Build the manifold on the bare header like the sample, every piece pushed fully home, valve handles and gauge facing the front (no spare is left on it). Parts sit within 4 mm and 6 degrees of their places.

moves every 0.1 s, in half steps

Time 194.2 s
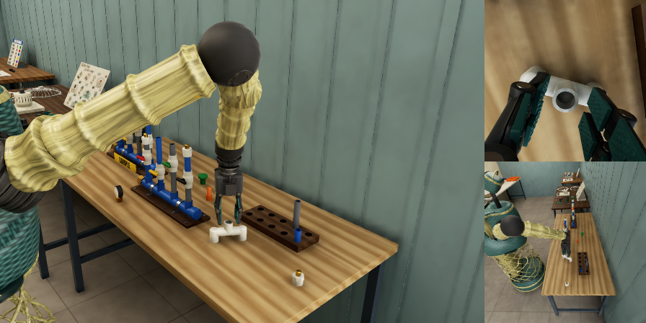C521 R491659542500600500599500516044e493523450

R500534500
R500520500500500500500
R498508501
hold
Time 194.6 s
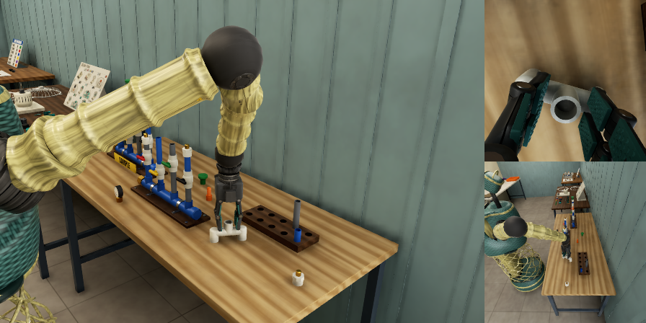C521 R491664542500600500599500516044e494525452

hold
hold
R499498498500500500460
R500498500500500500460
R498500501500500500460
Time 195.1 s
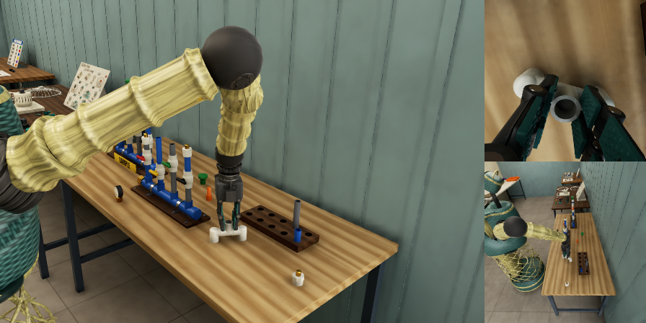C521 R491663542500600500599500516026e494525452

R498500501500500500472
hold
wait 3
R498488501500502500500
R499472506500506500500
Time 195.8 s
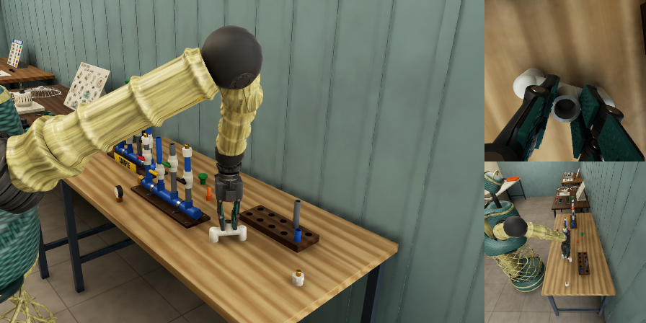C521 R491663542500600500599500516025e494525452

R495450525500512500500
R491432547500520500500e481468518
R485422569499526498500e476464539
R479420585500528500500
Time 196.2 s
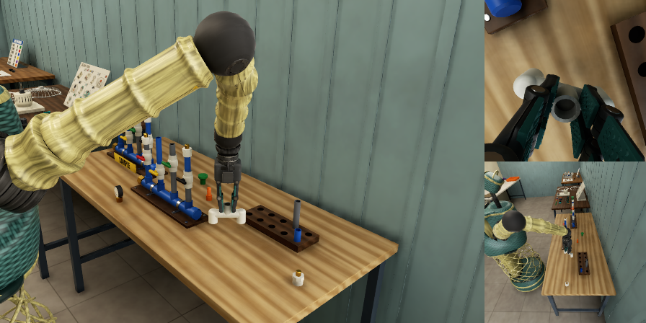C521 R490649552500600500600500502025e490518456

R473420591500530500500
R466422592500532500500
R457424588500530500500e461460563
R450424586500530500500e461464559
